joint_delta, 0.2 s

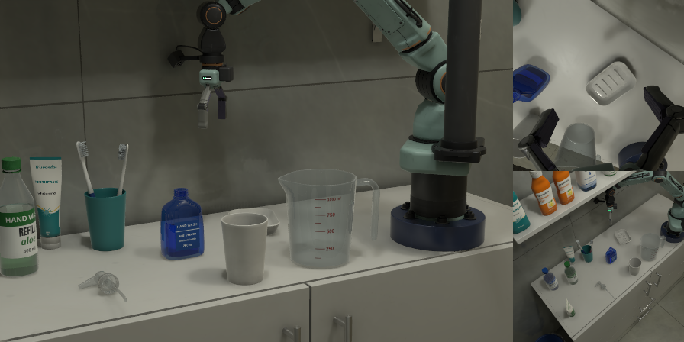R joints -32 37 -43 90 -43 53 31, 413 57 203, 0 -1 -100, 1 -100 1, 92. Camera -149 1534 477, 30 -93 -23, -95 -31 -1

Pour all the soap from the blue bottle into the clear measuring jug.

R427538472567553382425500
